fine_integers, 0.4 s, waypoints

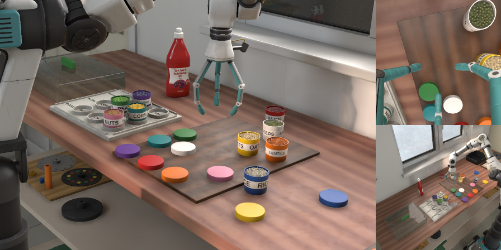R 208 -654 1024, 0 0 -100, -89 45 0, 81, tips 0 -47 199, 41 24 199, -41 23 199. Base. Camera -1166 133 1603, 83 -42 -37, -44 -90 2
20768,-65363,102433,-16402,26749,28,8118,0,-4725,19911,4061,2373,19941,-4051,2321,19906,0,0,0

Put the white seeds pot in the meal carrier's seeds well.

12013,-78972,101633,-16436,26797,-55,8155,0,-4668,19911,4065,2356,19944,-4058,2350,19909,0,-20,0
